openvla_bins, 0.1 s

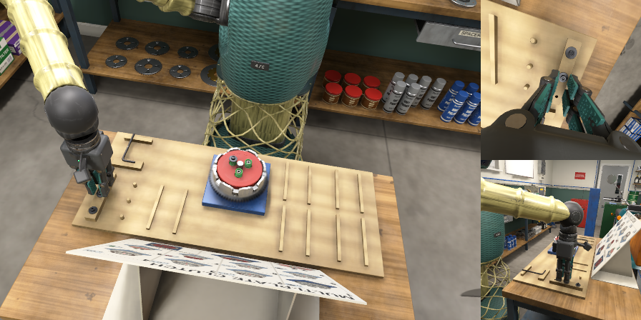R -321 53 823, -8 62 78, -99 -17 3, 18. Camera 752, 8 -62 -78

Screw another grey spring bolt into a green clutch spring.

128 129 129 128 128 128 41
